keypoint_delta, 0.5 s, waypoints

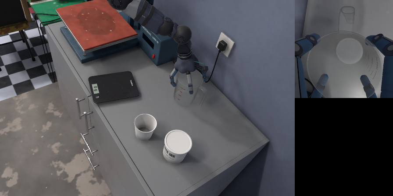R 276 833 796, 32 95 -6, -95 31 -5, 118, tips 0 -68 147, 63 1 147, 0 66 146, -62 0 147. Base. Camera 955, 8 77 63, 99 -10 0

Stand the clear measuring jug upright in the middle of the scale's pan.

R411459512485504500513494502t500523500i461500494m500460495r539501494 B499500500
